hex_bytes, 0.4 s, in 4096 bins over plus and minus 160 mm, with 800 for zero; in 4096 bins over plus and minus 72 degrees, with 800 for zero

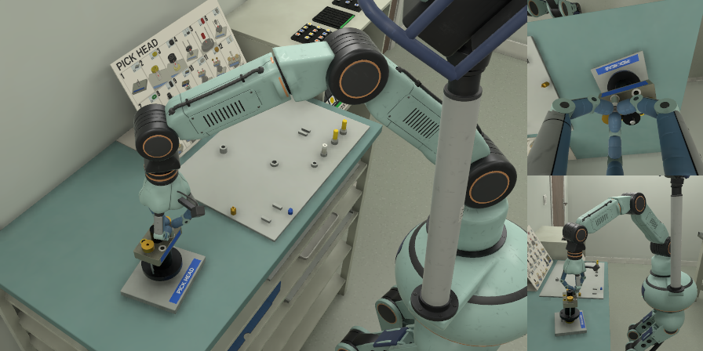R -181 880 740, -1 100 0, -94 -1 -34, 7, tips 0 -12 132, 10 6 132, -10 5 132. Base. Camera 1041, 1 70 71, 100 -1 0

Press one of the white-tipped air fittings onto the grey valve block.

80580B858800800800FFF800800800800800800800800800800800800
